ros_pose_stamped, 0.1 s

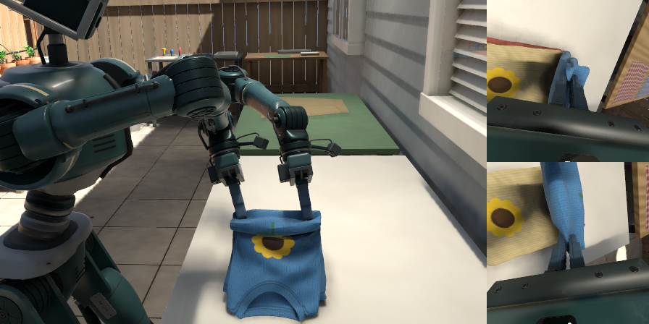R 398 -22 962, 28 -45 -85, 1 -88 47, 7. L 537 -23 962, 17 -47 -87, 1 -88 48, 7. Base. Camera 506 -1013 1387, -10 95 -30, 100 9 -3
right_pose: {position: {x: 0.3982, y: -0.0219, z: 0.9623}, orientation: {x: 0.960, y: 0.037, z: 0.137, w: 0.241}}
right_gripper: {position: 0.0074}
left_pose: {position: {x: 0.5373, y: -0.0235, z: 0.9616}, orientation: {x: 0.966, y: 0.027, z: 0.082, w: 0.245}}
left_gripper: {position: 0.0073}
base: {forward: 0.0000, left: 0.0000, turn_left: 0.000}

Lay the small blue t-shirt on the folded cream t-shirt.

right_pose: {position: {x: 0.3971, y: -0.0089, z: 0.9563}, orientation: {x: 0.960, y: 0.038, z: 0.137, w: 0.242}}
right_gripper: {position: 0.0048}
left_pose: {position: {x: 0.5373, y: -0.0102, z: 0.9555}, orientation: {x: 0.965, y: 0.024, z: 0.078, w: 0.250}}
left_gripper: {position: 0.0037}
